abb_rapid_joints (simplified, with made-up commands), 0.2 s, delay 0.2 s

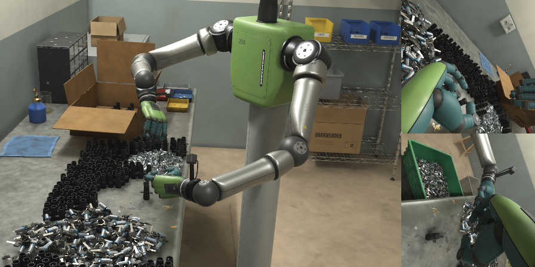R joints 61 38 -71 104 76 -51 -37, 523 -21 194, 32 9 -94, -2 100 9, 16, tips 17 25 106, 17 69 107, 7 43 74, -10 40 66, -22 39 60. L joints 39 26 -31 53 121 -75 2, 584 128 164, -48 -87 -6, -86 47 20, 14, tips 18 -26 106, 18 -68 107, 6 -43 74, -10 -40 66, -21 -40 59. Camera 1420 1349 865, -59 -73 -36, -79 61 4
T_ROB_R: MoveAbsJ [61.3,37.7,-71.1,104.5,75.9,-50.9,-37.2], v10, fine, tool0;
T_ROB_R: g_MoveTo 16.0;
T_ROB_R: Set_thumb [16.7,25.1,106.2];
T_ROB_R: Set_index [17.0,68.8,107.4];
T_ROB_R: Set_middle [6.6,43.5,74.0];
T_ROB_R: Set_ring [-9.9,39.9,66.1];
T_ROB_R: Set_little [-21.7,38.9,59.7];
T_ROB_L: MoveAbsJ [38.6,26.4,-31.4,53.2,121.0,-75.1,1.6], v10, fine, tool0;
T_ROB_L: g_MoveTo 13.9;
T_ROB_L: Set_thumb [17.5,-26.5,106.4];
T_ROB_L: Set_index [17.7,-67.6,107.5];
T_ROB_L: Set_middle [5.7,-43.3,73.6];
T_ROB_L: Set_ring [-10.1,-39.9,65.7];
T_ROB_L: Set_little [-21.1,-39.6,59.3];

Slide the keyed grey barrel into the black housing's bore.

Stop;
